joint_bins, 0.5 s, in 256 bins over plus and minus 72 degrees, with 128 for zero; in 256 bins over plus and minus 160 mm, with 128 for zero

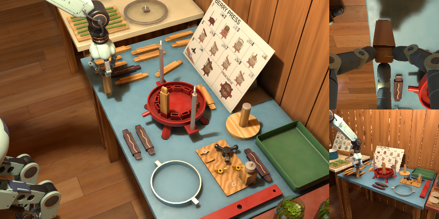R joints 18 24 103 4 44 28, 450 -151 162, 1 0 -100, 65 -76 1, 18, tips 0 -20 146, 17 10 146, -10 6 143. Torso joints 253. Base. Camera -114 -1126 1136, 45 51 -73, 74 -67 -1

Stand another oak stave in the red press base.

141 132 107 129 146 171 2 128 131 127 126 126 127 129 127 127 128 128 128 128
